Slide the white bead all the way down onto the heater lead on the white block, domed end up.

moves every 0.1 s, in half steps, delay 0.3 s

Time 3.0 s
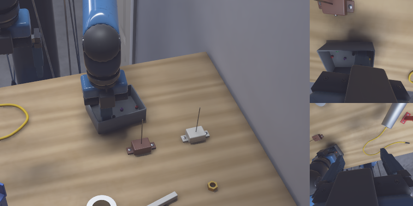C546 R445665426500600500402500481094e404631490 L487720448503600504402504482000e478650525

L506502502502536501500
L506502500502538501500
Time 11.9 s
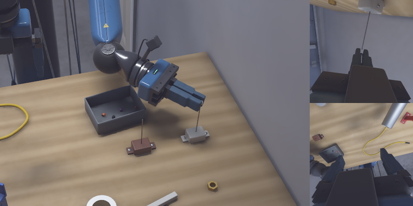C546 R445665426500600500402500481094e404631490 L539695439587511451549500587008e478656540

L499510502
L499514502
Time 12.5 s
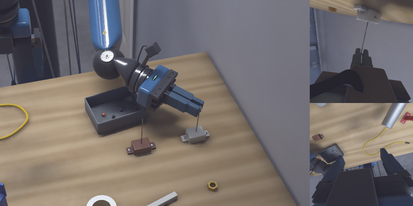C546 R445665426500600500402500481094e404631490 L539700439587510451549500587008e479655537

hold
hold
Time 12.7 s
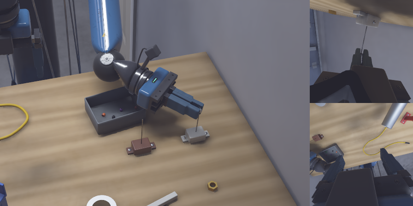C546 R445666426500600500402500481094e404631490 L539701439587510451549500587008e479655536

L502504501509498513500
L501510502515498526500
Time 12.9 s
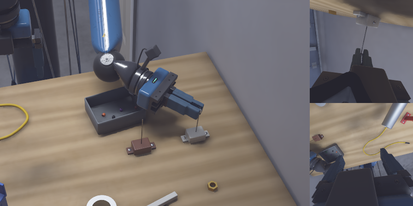C546 R445666426500600500402500481094e404631490 L539701439587511451549500587008e479655536

L499512502518500531500
L499514502517500532500
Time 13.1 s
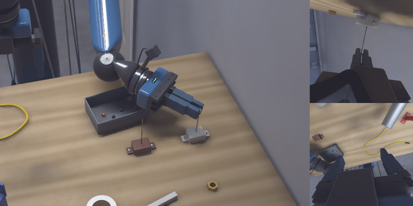C546 R445665426500600500402500481094e404631490 L539701439587511451549500587008e479655536

L499514502517500532500
L501516502518500531500
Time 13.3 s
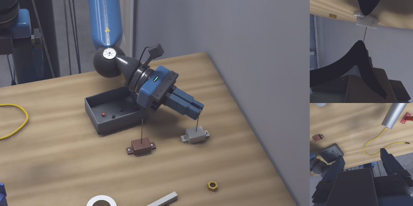C546 R445665426500600500402500481094e404631490 L539702439586522453548500588008e478655539

L499518502518500531500
L499516502518500531500
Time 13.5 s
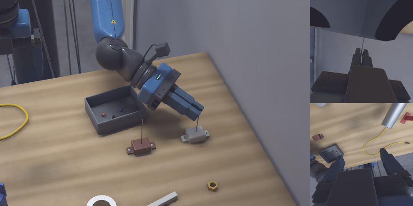C546 R445665426500600500402500481094e404631490 L539703439582535455548500588008e479656540

L499516502518500531500
L499518502517500532500
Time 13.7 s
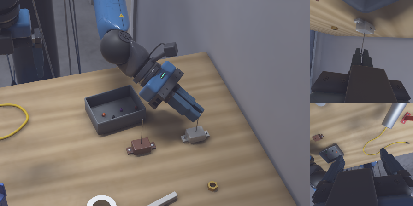C546 R445665426500600500402500481094e404631490 L539705439577548458548500588008e479656540

L499518502517500532500
L499516502518500531500
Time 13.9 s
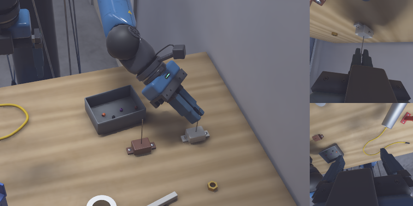C546 R445666426500600500402500481094e404631490 L538707439571559461548500587008e481655539

L499516502518500531500
L499516502518500531500
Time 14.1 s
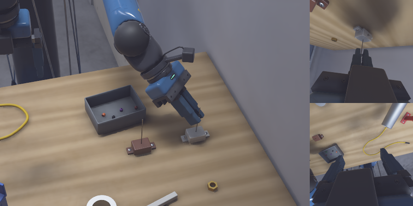C546 R445665426500600500402500481094e404631490 L538709439562570465549500587008e482654536

L499516502518498531500
L499514502518498531500
